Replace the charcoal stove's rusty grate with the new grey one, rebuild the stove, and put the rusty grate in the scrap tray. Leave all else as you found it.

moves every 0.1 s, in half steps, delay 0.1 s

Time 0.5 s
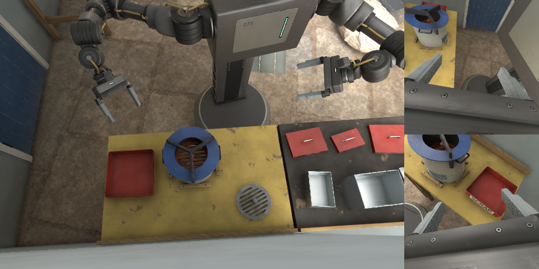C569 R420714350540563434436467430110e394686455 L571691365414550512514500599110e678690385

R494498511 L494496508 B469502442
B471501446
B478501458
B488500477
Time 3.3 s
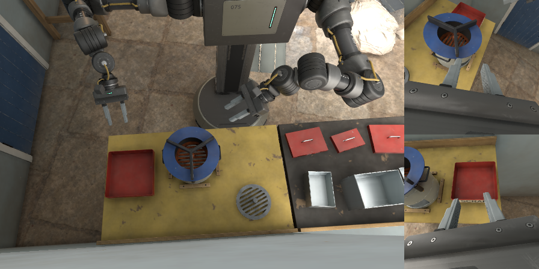C569 R414718337510566426403491479046e377677445 L512705340424561476468498595038e622688355

R523504410504522488500 L434524437498466495500
R519504422503520490500 L442520447500470496500
R513504446503514495500 L459512462500478496500
R509502466502508496500 L474508477499486497500
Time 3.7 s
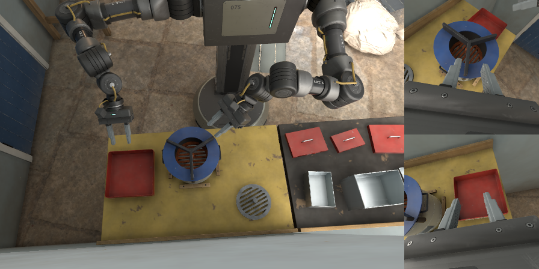C569 R419719319504568427400499493046e380674421 L499710327434564460448499585038e604685352

R505498487 L490502490498492499500
hold
R502498501
hold
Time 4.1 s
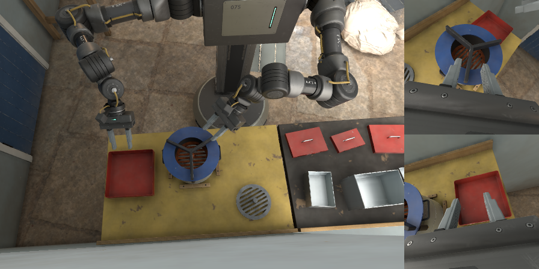C569 R419719316503569428400500495046e381674416 L497711325437564457444500583038e599684352

L498502499
L496510495
L490520493
L483534489502502501500
L476546485
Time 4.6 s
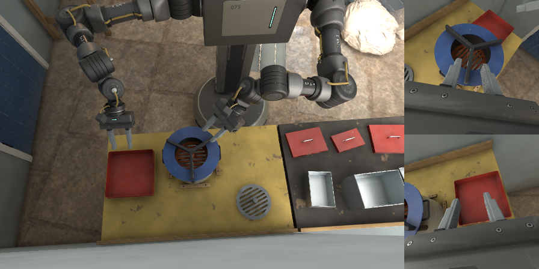C569 R419719316503569427400500495046e381674416 L496713324437564457444501583038e598686352

L472552480
L468548479
L467544478
L467538480
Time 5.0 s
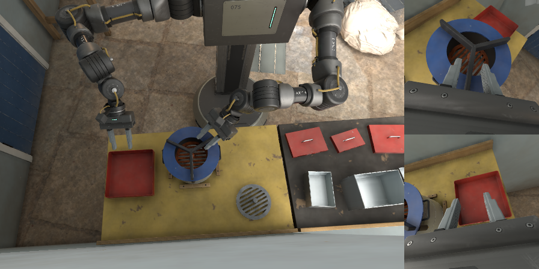C569 R419719316503569427400500495046e381674416 L490723320436565458445500583038e594692354

L476526485
L485518490
hold
hold
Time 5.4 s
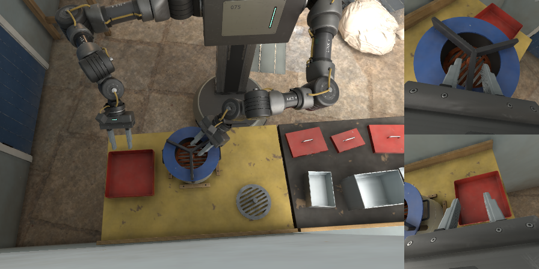C569 R419719316503569427400500495046e381674416 L484730316436565458445500583038e589696355

hold
L500500500498500499462
hold
hold
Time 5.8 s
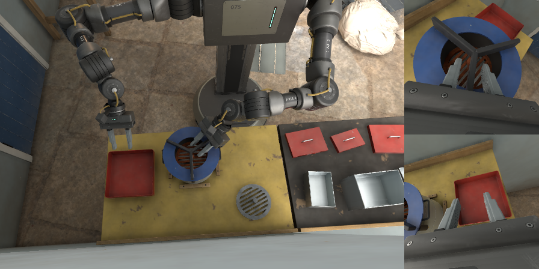C569 R420719316503569427400500495046e381674416 L484730316436564457445500583038e590696355

hold
hold
hold
L502496501
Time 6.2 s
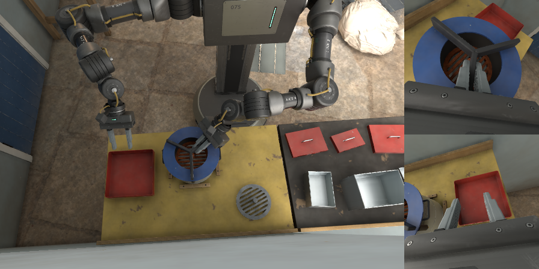C569 R419719316503569427400500495046e381674416 L484730316436564458445500583010e589695355

L502486501500500500500
L502472501
L499446502
L501426503498500504500
L501414503
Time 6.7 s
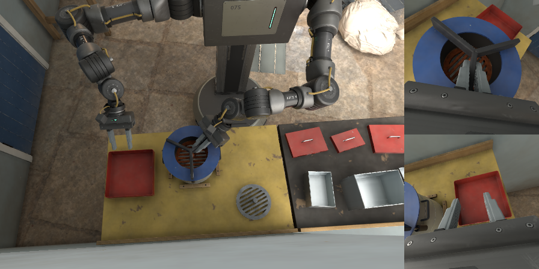C569 R419719315503569428400500495046e381674416 L484723316437565458445500583010e588689354

L506416501
L525428500499496502500
L554440497499490502500
L582466496499484502500
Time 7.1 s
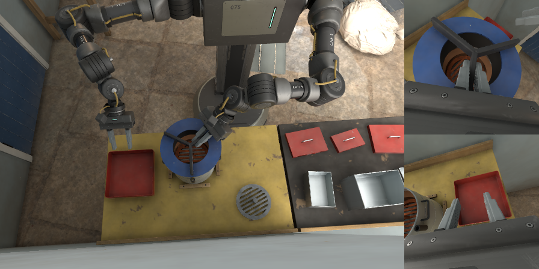C569 R419719316503569427400500495046e381674416 L486709316437565457444500583010e589681353

L603486494499480502500e579490492
Re500496500 L610500493499480502500e590484496
L610500493497480501500e595468501
L609498495497480501500e596460508
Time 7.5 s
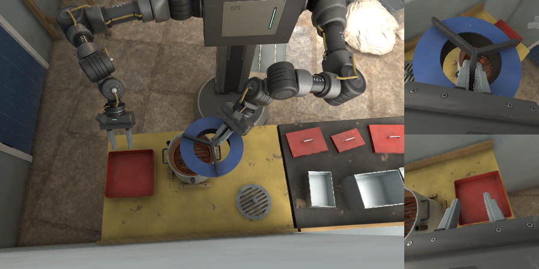C569 R420719316503569428400500495046e381674416 L506705315443564449434500575010e604677352

R501500503 L613500497500480500500e593460513
R511496501500498500500 L613500497500480500500e593470518
R527494501500492500500 L614500495500480500500e588464522
R554492501502484501500 L612502494499480502500e588474526
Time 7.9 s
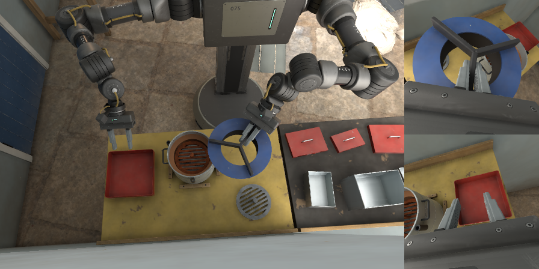C569 R421719315504569428400500494046e381673415 L531705314452565441422500563010e627667356

R575494504504478502500 L614502495499480502500e586486530
R594490502504472502500 L611498496499480502500e583476535
R605496504504468500500 L611500496498478499500e580476538
R611502505504466500500 L611498496498478499500e576484540
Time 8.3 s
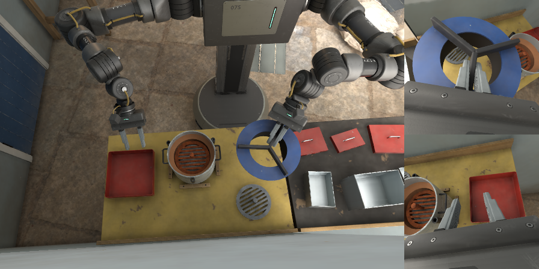C569 R437718316516571431403499477046e384671407 L555706313461565434414500551010e644663363

R609506504504466502500 L611498496500480500500e575498542
R608510505504468502500 L611498496499480502500e575504547
R604512505504468500500 L608500496497480501500e569510546
R596516506504470500500 L601498497497482501500e561506546
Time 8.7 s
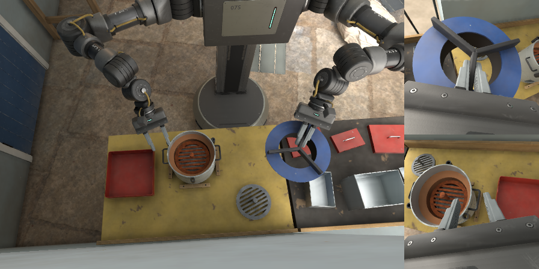C569 R458719317529572437410499457046e389670398 L575706313470565430408500539010e656663370

R584516504502474501500 L588496497498484499500
R559514504502482501500 L562498499500488500500
R535510503501488498500 L538496500499492502500
R515504501501494498500 L517496502497496501500
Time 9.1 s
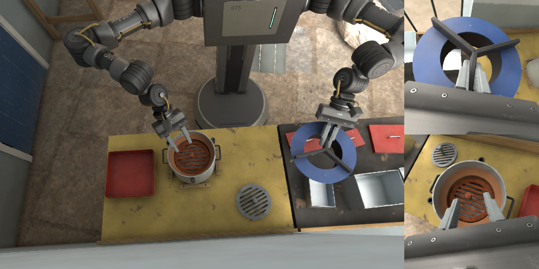C569 R475722318539574446419499441046e395671387 L594707312479565427404500528010e666664378

hold
hold
hold
hold
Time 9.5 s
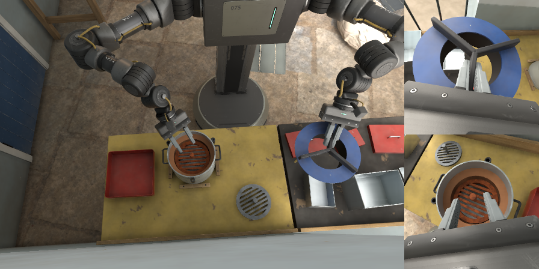C569 R477723318541574447421500439046e396671386 L596707312480565426404500526010e668664380

hold
L499494502
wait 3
R503508499
R507520495
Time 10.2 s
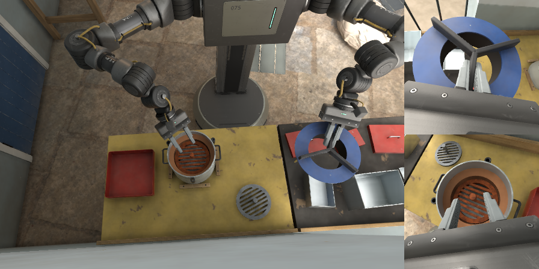C569 R477723318541574447421500439046e396671386 L596706312480565426404500526010e668664380

R511536488
R514546482
R515552481
R516548483
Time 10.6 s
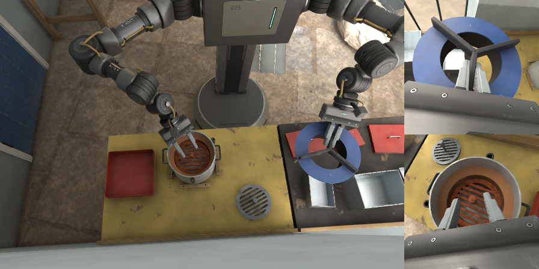C569 R480731315541574447421500439046e398675384 L596706312480565426404500526010e668664380

R511536488
R506522492
R502508496
hold
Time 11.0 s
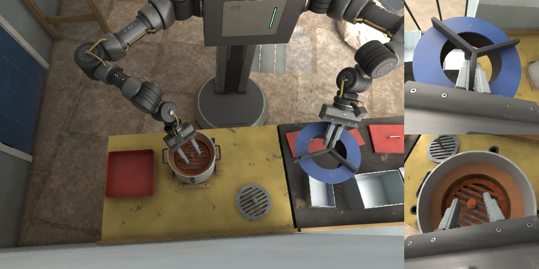C569 R482738312541574447421500439046e401680381 L596706312480565426404500526010e668664380

hold
R499498502500500500460
R499500502500500500460
R499500502500500500460
R499498502500500500466
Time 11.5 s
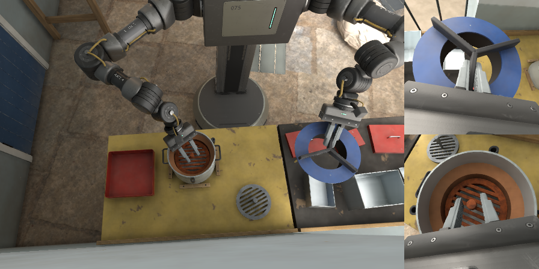C569 R482738312541574447421500439027e401680381 L596706312480565426404500526010e668664380

hold
hold
R499492502
R499480502
R502456501e501470498
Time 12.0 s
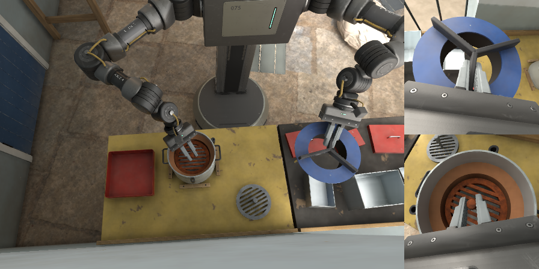C569 R482738312541575447421500439017e401680381 L596707312480565426404500526010e668664380

R502432501e502458496
R496416503e502452501
R486410501498504499500e498450508
R462424495498508499500
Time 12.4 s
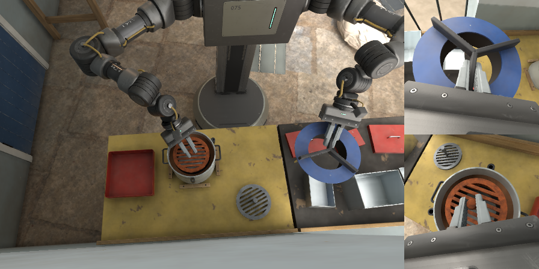C569 R481724312541575447421500439017e401672381 L596707312480565426404500526010e668664380

R430446487498516499500
R405472483500520500500
R392486481500524500500
R390494482499524502500
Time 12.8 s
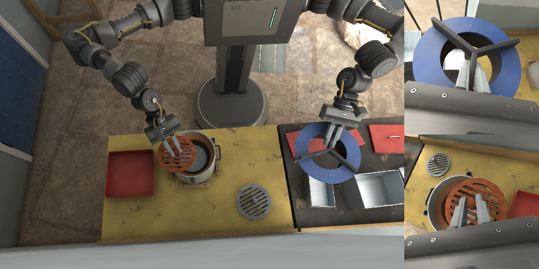C569 R466715309534575443414501449017e396667387 L596706312480565426404500526010e668664380

R392496481497524501500
R391496483498524499500 L501494503497500501500
R391496483500524500500e479504536
R393504484500524500500e485498528
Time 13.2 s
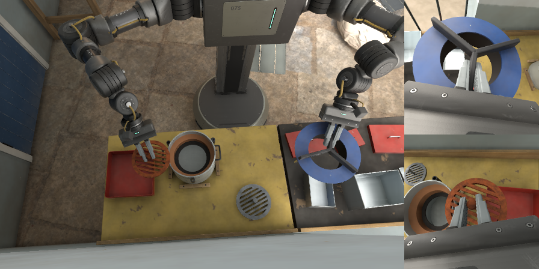C569 R443715304524574438406500465017e390669395 L596706312480564426404500526010e668664380

R396514483499524502500
R406536486497522501500
R426562490500516500500
R448584495500512500500
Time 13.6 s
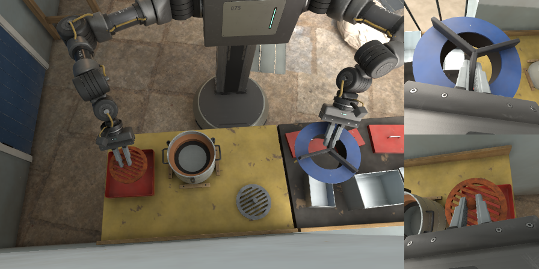C569 R422721300513574434402500480017e387671401 L596706312480564426404500526010e668664380

R474596498 L501496503
R493600501
R503598504
R504586505
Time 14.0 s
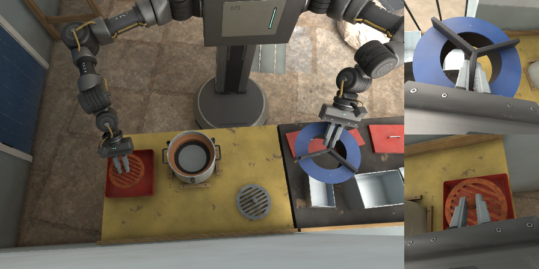C569 R417742299511574434401500484017e386678402 L596706312480564426404500526010e668664380

R504568505
R504548505
R503530504
R503516504
